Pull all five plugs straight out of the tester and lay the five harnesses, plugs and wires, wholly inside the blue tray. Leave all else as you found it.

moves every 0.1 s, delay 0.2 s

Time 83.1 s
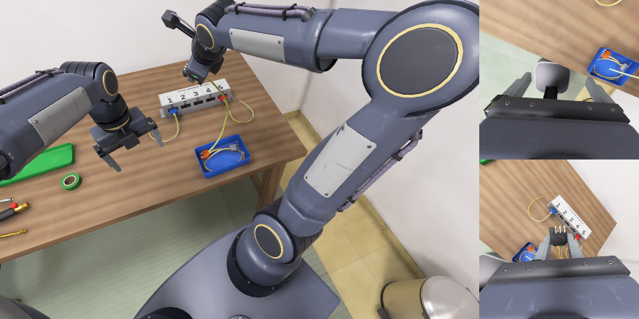C557 R469597382461578549534463586032e547535300 L434623331500600500576500565110e431541256 E460557

hold
hold
hold
hold
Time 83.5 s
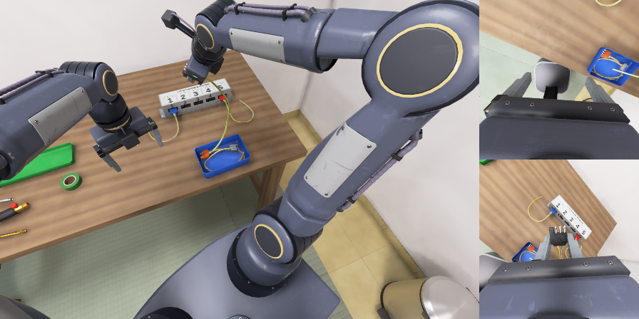C557 R469597382461578549534463586032e547535300 L434623331500600500576500565110e431541256 E460557

hold
hold
hold
hold
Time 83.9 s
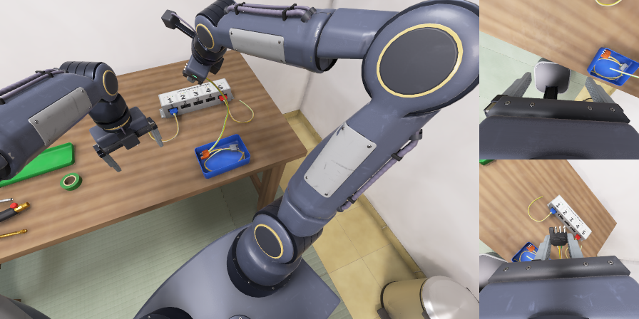C557 R469597382461578549534463586032e547535300 L434623331500600500576500565110e431541256 E460557

hold
hold
hold
R494513496
